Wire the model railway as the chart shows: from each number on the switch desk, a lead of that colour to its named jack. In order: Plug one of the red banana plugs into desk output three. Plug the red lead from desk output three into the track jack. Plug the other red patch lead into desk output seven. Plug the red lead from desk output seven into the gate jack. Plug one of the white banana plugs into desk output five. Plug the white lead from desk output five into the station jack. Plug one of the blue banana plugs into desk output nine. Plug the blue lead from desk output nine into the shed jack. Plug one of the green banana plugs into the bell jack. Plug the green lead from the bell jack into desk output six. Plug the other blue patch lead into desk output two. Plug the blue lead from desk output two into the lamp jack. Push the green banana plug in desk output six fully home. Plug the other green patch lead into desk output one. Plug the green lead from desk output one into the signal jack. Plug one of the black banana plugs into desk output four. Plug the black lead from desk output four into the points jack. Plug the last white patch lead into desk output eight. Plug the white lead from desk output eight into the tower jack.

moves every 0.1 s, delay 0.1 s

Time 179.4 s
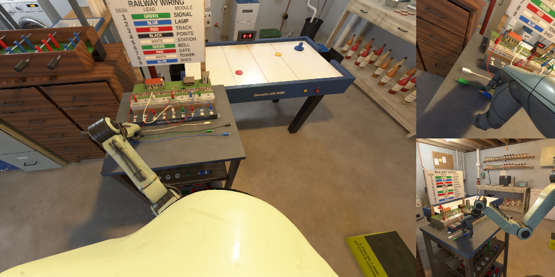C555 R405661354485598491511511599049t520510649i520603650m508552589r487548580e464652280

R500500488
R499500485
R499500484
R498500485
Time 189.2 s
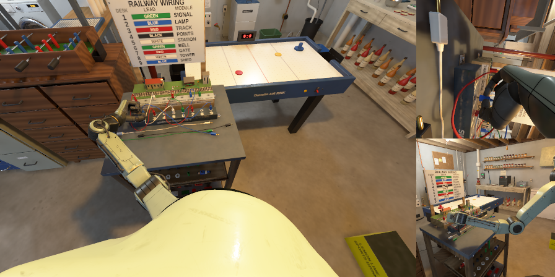C555 R415652400573549548453486587000t521543628i527568632m508554575r486552567e452640289

R502514500t505520489i503478486
R503513501i504478485
R503510501
Rt506520489
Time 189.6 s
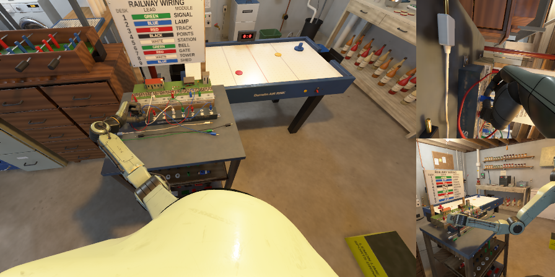C555 R415654400573549548453485587000t519543628i525568632m508554575r486552567e452641289

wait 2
R501505501
R500501501
R500498501
R500496501
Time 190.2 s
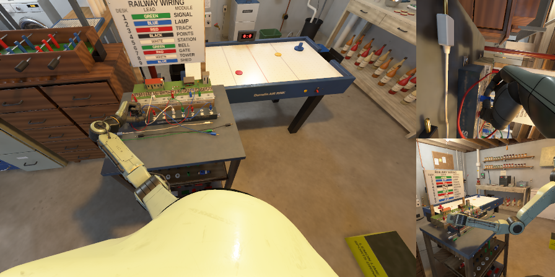C555 R415654400573549548453486587000t519543628i525568632m508554575r486552567e452640289

hold
hold
hold
R501504500
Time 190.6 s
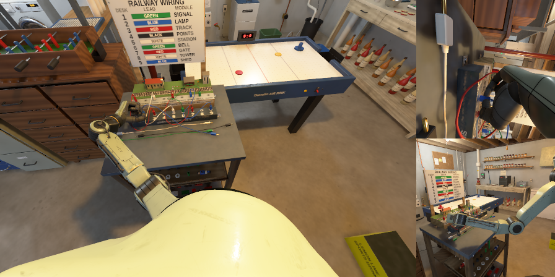C555 R415654400573549547453487587000t520542628i525567632m508554575r486552567e452640289

R501509500
R500508500
R500505501m500500501
Rt505514493i503485490m500499504r500498503
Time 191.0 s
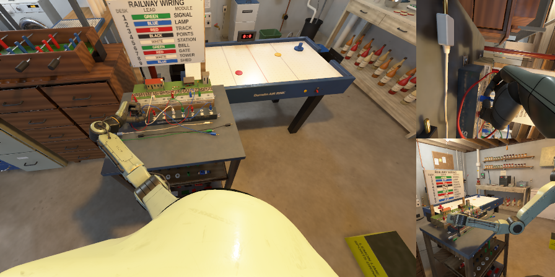C555 R415654400573549548453486587000t520543628i525568632m508554575r486552567e451640290

Rt503503498i500499496m500499507r500499506
Rt503494501i499508498m500498510r500497509
Rt503493502i499510499m500497507r500499507
Rt502492502i499510501m500498505r500499506
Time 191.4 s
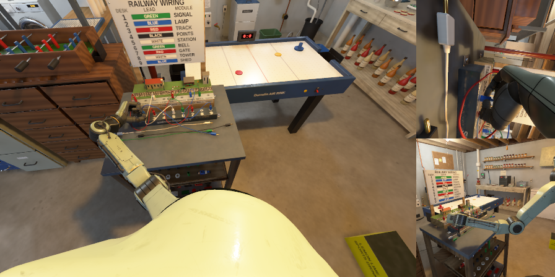C555 R415654400573549548453486587001t521541628i524570630m508553583r486550573e452640289

Rt500497500i499504501m500500503r500499504
Ri500500501m500502503r500499502
R500498499500501501500i500498500
R496491496499503502500
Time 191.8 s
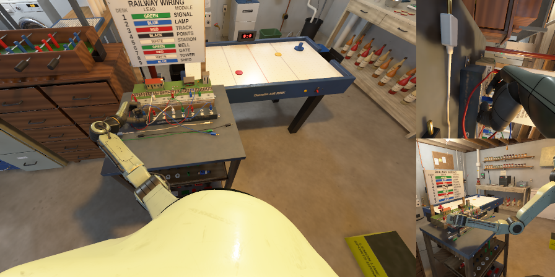C555 R415655400573549547453486587011t522535629i523578631m508551589r486548580e452640289

R493480493497506503500t500501500
R500468490496507504500
R512460488496507505500t500498500i500502500
R527463487496507505500t500494500i499506500
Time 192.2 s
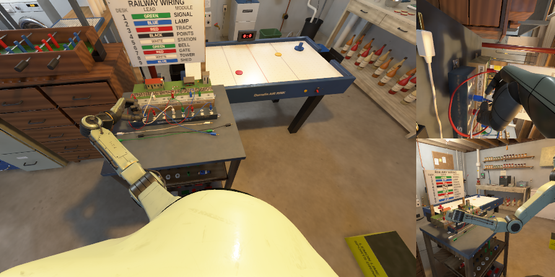C555 R414647397574554540460487591010t522536629i523577631m508552590r486548580e448636291

R537469486496507505500t500491501i499509500
R543478486495507504500t500490501i499510500
R547484486495508504500t498490505i498510505
R549489486496508504500t497490510i497510510
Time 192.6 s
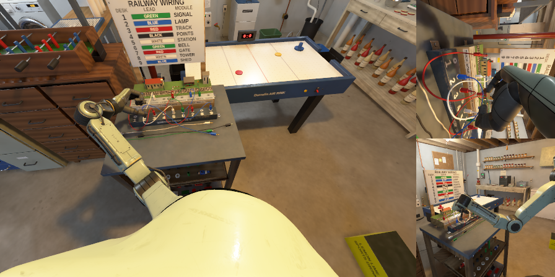C555 R426634391573561532468489594021t522528629i522585631m508553590r486548580e452639292

R550493486496508504500t497490514i498508513
R551497486496508504500t499491513i499505512
R551500486495508503500t502495508
R551503486495508503500i500504504
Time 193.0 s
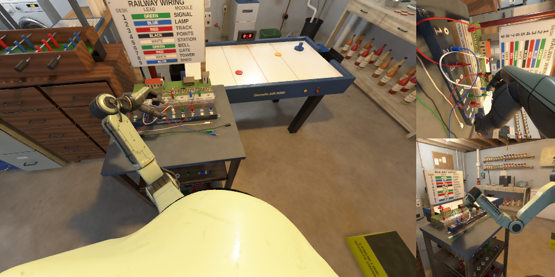C555 R450630383570569519480494598044t519513645i519599646m508553590r486548580e461644292

R550505487496508504500
R550509487496508504500t500499501
R550511487496508504500t499498500
R548513487495507504500
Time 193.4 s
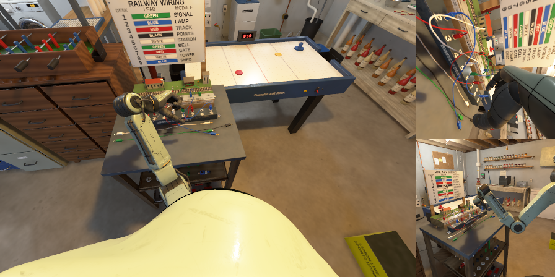C555 R472632376567574507491499600047t521511648i519603650m508553590r486548580e471648292

R547516487495507504500t499499500
R545520488496508504500
R542525489496507504500
R533529491496507504500
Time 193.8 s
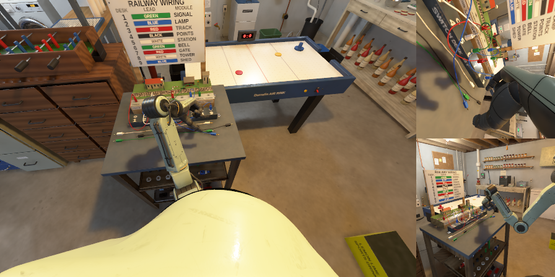C555 R493640370561579494502505600049t520510648i519603650m508553590r486548580e483653289

R522529494496507504500
R510518498498504502500
hold
hold
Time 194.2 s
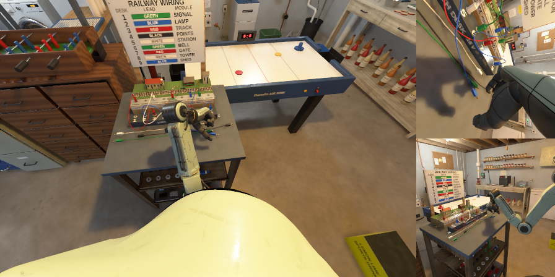C555 R503651367556581485510511599049t519510649i519603650m508553590r486548580e489657285

hold
hold
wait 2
R501499500
hold
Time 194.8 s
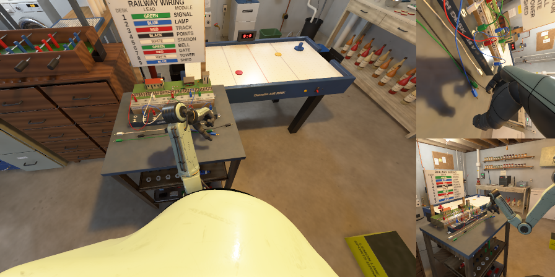C555 R503651367556581485510511599049t519510649i519603650m508553590r486548580e489657285

hold
hold
Rt500503497i500496496
Rt501507490i501493490
Rt502511483i502491485
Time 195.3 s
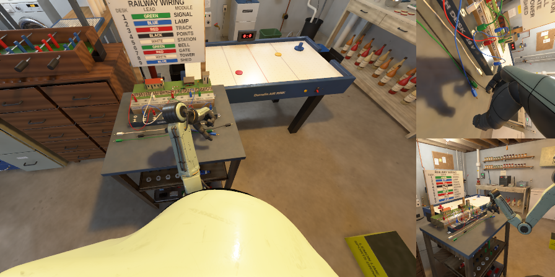C555 R503651367556581485510510599047t520511648i519601649m508553590r486548580e489657285

Rt502509484i502491485
Rt502508490i502491491
Rt500508496i501491496
Rt500510499i501491500
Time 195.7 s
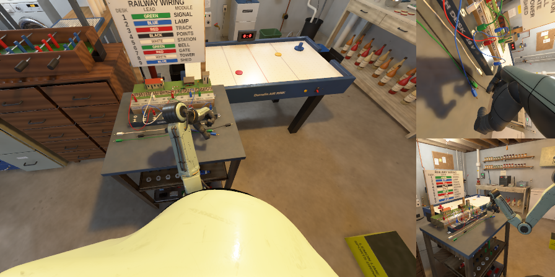C555 R503651367556581485510510599028t522523630i522588631m508553590r486548580e489657285

Ri501495500
Ri500495500
Rt500499500i500497500
Rt500499500
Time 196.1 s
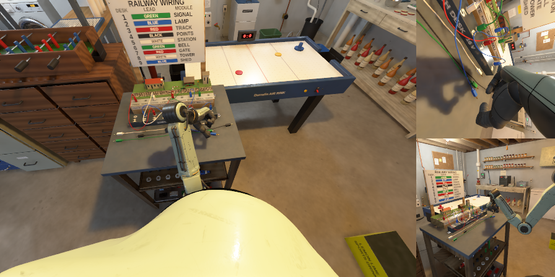C555 R503651367556581485510510599014t522533629i523579630m508553590r486548580e489657285

Rt500502500
Rt500500499i500498499
Rt501504498i501495498m500500498r500500498
R505504502503501502500t500502500i500499500m499500500r501500500
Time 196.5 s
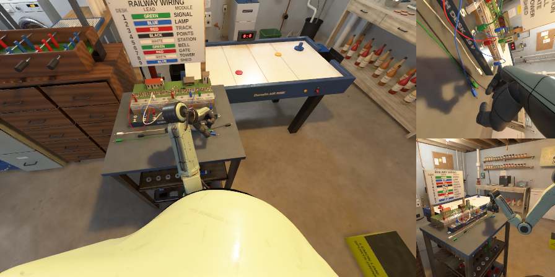C555 R503651367556581485510510599012t522533628i524576630m508553590r486548580e489657285

R514510507508502504500t500501500i500499500r500500501
R522517510512502506500t500504499i500497499m500500498r500501498
R526524511513502507500t500501501i500501501m500500501r499500500
R521527509513503507500m500500501r500500501
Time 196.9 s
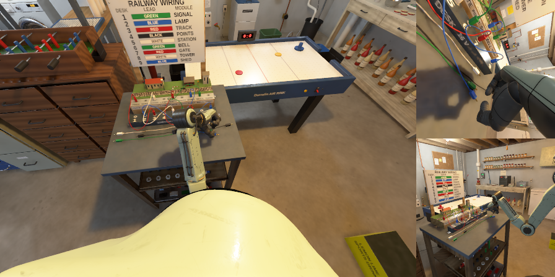C555 R510657371550586495513498599007t523537627i524573629m508552588r487549578e493659280

R512523505514503506500
R501516502511502504500
R491508501506500502500
R487503502
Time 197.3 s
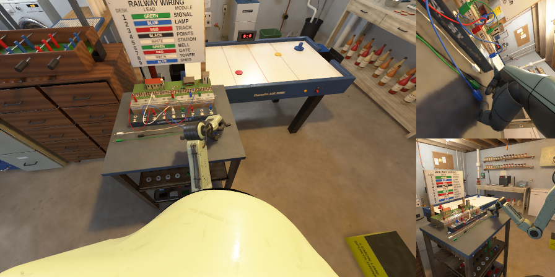C555 R514665373543590507518484597009t522537629i524576631m508552589r487549580e498663268

R488502502500500500500
R490502498
R494501490
R497500484
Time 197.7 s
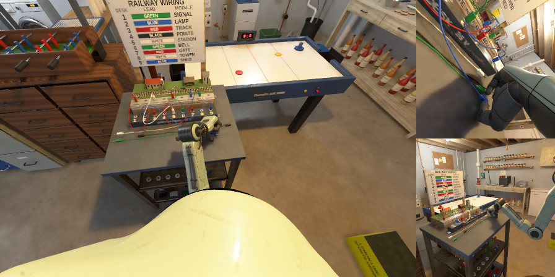C555 R508666373543590508517483597009t522537629i524576631m508552589r487549580e497664267

R498500483
R497500483
R497500483
R497500483
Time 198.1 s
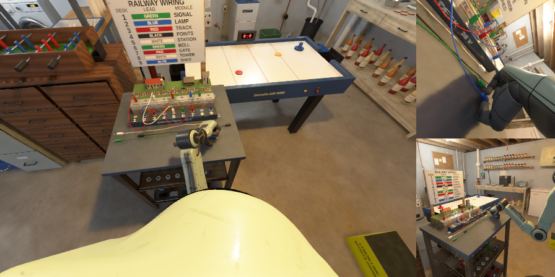C555 R507666365543590509517482597009t522537629i524576631m508552589r487549580e498665261

R497500484
R498500487
R499500492
R499501497498502497500i500501500
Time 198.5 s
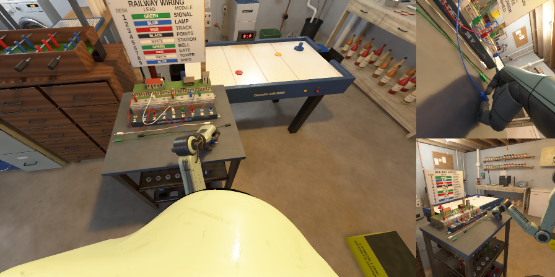C555 R506666359543590509517482597009t522536629i524576631m508552589r487549580e499666255

R499502501495504493500
R499502502492506490500
R499502502492506489500
R499501502492506488500
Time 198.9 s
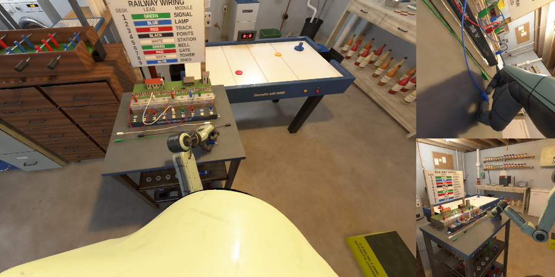C555 R506667359553585498522488597009t522536629i524577631m508552589r487549580e496665259

R499501502492506488500
R499501502492506489500
R499502503492506489500
R499502503492506489500
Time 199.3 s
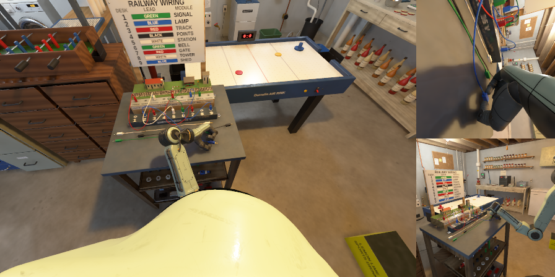C555 R506667359566573483530495595009t522536629i524577631m508552589r487549580e492663267

R499502502492506489500
R499502501494505491500t501500500
hold
Ri499500500
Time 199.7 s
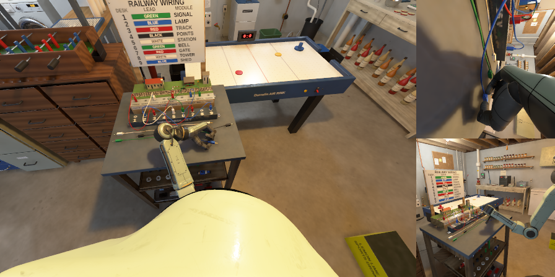C555 R506667359574560470537500593009t522536629i524577631m508552589r487549580e488661274

hold
Rt500503500i500496500
Rt500504500i501495500
Ri501495500
Rt500502500i501495500
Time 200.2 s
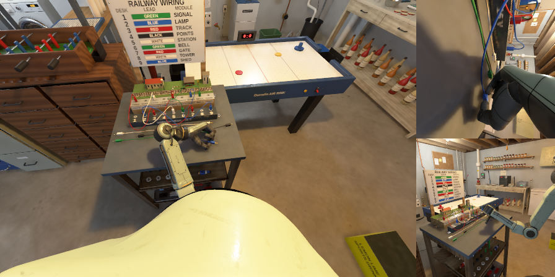C555 R506667359574560471537500593006t522539629i524575631m508552589r487549580e487660274

Ri501494500
Rt500502500
Rt500503500i501494500
Rt500499500i500498499
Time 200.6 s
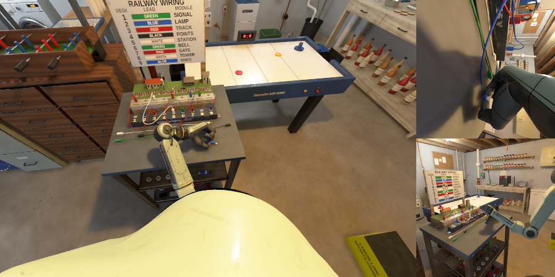C555 R506666359574560471537500593002t522541629i524571631m508552589r487549580e487660274

Rt501507496i501492495m500500498r500500498
Rt502514492i503485491m500500496r500500496
Rt503519489i504481488
Rm500500496r500500496
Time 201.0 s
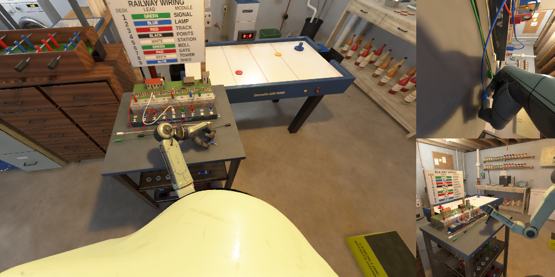C555 R506666359574560471537500593000t522543627i525569631m508552587r487549578e487660274

Rt502518491i503480488m501500496r500500497
Rm501500496r500500497
Rm500500496r500501497
Rm500500496r500501497
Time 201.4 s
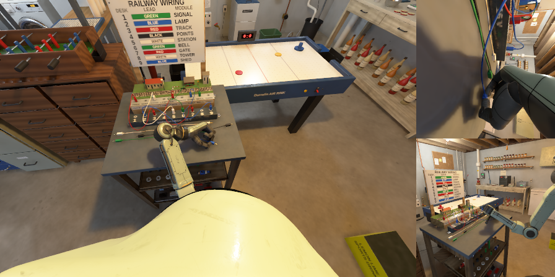C555 R506666359574560471537500593000t522543628i525569631m508553582r487549573e487660274

hold
R501499500500498504500i504480487m500501497r500501497
R501494499500496510500
R497486499501494514500t503517491i504482488m500501498r500501498
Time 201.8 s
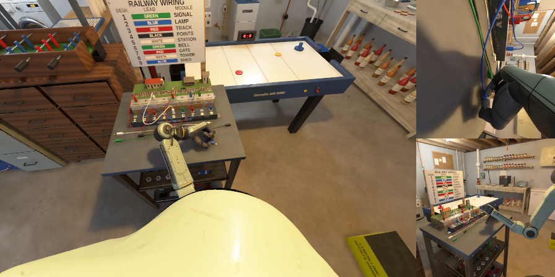C555 R506666359573562471536501593000t522543628i525569631m508553578r487550570e488661274

R489478500502493515500t503518491i504481488r500501498
R478475502503492515500t503519490i504480487
R466476503504492515500
R460477503505493515500
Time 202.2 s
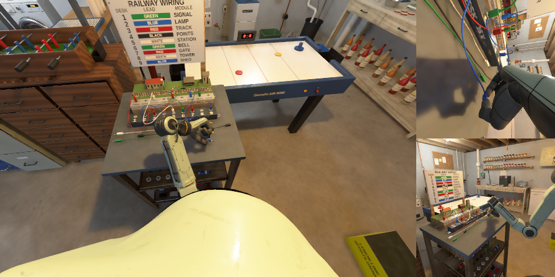C555 R500659360560578481525505597000t522543628i525569631m508554576r487551567e488660276

R458479503506493515500
R458479503505492515500
R458480503505491515500
R458480507505491515500
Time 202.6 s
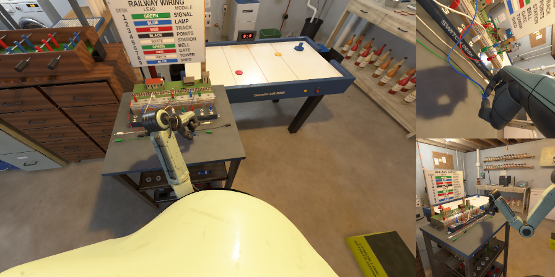C555 R481649362543590494512501599000t522543628i525569631m508554576r487551567e483657281

R459481512504491515500
R462482519503490514500
R466483526501490514500
R471485533500490514500
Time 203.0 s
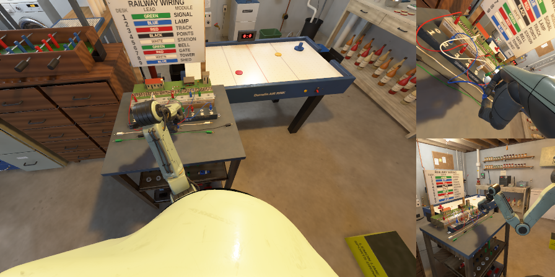C555 R462641367523597505497495600000t522543628i525569631m508554576r487551567e479653287

R476487539499490514500
R482489543497490514500
R486491546496491514500
R489493547496491514500
